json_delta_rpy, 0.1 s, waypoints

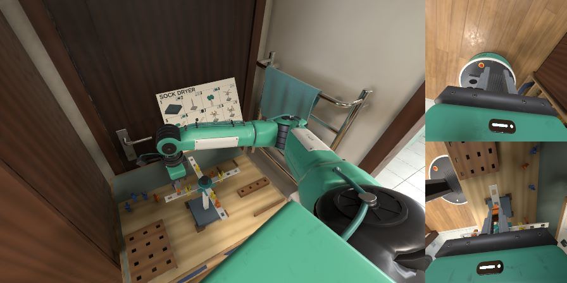R 516 -196 1096, 0 1 -100, 98 -21 -1, 11. L 5 401 704, 0 0 -100, 100 3 0, 30. Base. Head -38 42. Camera 119 -52 1657, 59 -46 -66, -61 -79 0

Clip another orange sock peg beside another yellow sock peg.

{"right": {"position": {"x": 0.7, "y": 0.0, "z": -14.6}, "grip": 0.07}, "left": {"position": {"x": -0.1, "y": 0.0, "z": 0.0}, "rotation": {"roll": 0.2, "pitch": 0.0, "yaw": 0.2}}, "base": {"forward": 0.3, "left": -0.6, "turn_left": 0.0}, "head": {"pan": 0.8, "tilt": 0.8}}
